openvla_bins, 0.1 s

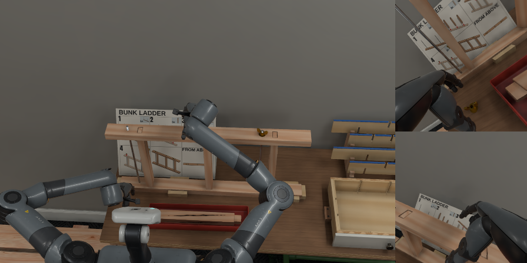R -44 -23 1794, -32 62 72, 9 -73 67, 60, tips 17 -6 123, 28 97 125, 6 44 75, -13 40 67. L -278 285 1978, 5 68 73, -4 73 -68, 79, tips 17 1 124, 28 -94 125, 6 -94 125, -13 -41 67. Base. Camera 1692, -5 -68 -73

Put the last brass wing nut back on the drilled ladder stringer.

128 128 128 128 128 128 158 128 128 128 128 128 128 128 128 128 128 128 128 128 128 128 128 128 128 210 128 128 128 128 128 128 128 128 128 128 128 128 128 128 128
